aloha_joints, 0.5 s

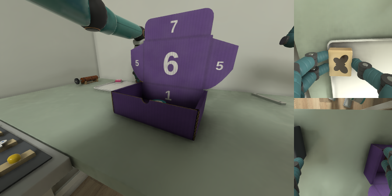R joints 126 56 -76 118 111 -79 -25, 386 -18 974, -4 17 -98, -41 90 17, 126, tips 0 -75 145, 12 74 147, -12 73 147. L joints 92 70 -62 33 90 -88 -1, 594 570 840, 0 0 -100, -97 -26 0, 33, tips 0 21 145, 12 -30 147, -12 -29 147. Torso joints 396. Base. Head 46 20. Camera 162 67 962, 65 67 -34, 72 -70 0
[1.600, 1.219, -1.084, 0.578, 1.565, -1.541, -0.017, 0.26, 0.000, 0.021, 0.145, 0.012, -0.030, 0.147, -0.012, -0.029, 0.147, 2.195, 0.971, -1.323, 2.051, 1.939, -1.378, -0.433, 1.00, 0.000, -0.075, 0.145, 0.012, 0.074, 0.147, -0.012, 0.073, 0.147, 0.396, 0.000, 0.000, 0.000, 0.802, 0.350]

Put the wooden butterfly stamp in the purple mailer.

[1.656, 1.238, -1.076, 0.581, 1.542, -1.601, -0.016, 0.15, 0.000, 0.011, 0.142, 0.012, -0.022, 0.145, -0.012, -0.019, 0.145, 2.195, 0.971, -1.324, 2.051, 1.938, -1.378, -0.433, 1.00, 0.000, -0.075, 0.145, 0.012, 0.074, 0.147, -0.012, 0.074, 0.147, 0.396, 0.000, 0.000, -0.001, 0.799, 0.351]
